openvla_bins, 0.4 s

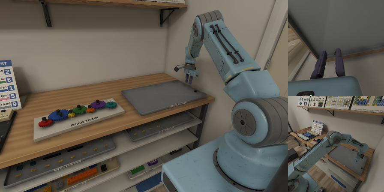R 294 -103 1004, -3 89 46, -41 -42 80, 24. Camera 455, 1 -89 -45

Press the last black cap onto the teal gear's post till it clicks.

175 142 157 129 117 119 85
